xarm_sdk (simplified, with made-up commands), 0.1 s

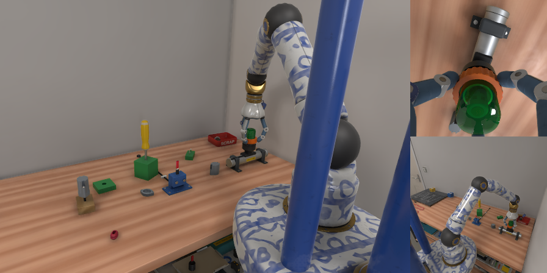R 563 -91 115, 1 0 -100, -100 -7 -1, 52, tips 0 -35 146, 29 16 146, -30 17 146. Base. Camera -394 461 506, 88 -33 -34, -34 -94 4
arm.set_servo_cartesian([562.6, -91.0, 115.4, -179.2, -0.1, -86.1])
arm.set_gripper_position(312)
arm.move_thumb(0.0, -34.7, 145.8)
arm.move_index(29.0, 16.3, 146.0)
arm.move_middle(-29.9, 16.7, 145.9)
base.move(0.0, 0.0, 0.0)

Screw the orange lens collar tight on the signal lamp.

arm.set_servo_cartesian([562.6, -89.9, 114.1, -179.2, -0.1, -84.5])
arm.set_gripper_position(306)
arm.move_thumb(0.0, -35.3, 146.3)
arm.move_index(29.6, 16.4, 146.5)
base.move(0.0, -0.1, 0.0)
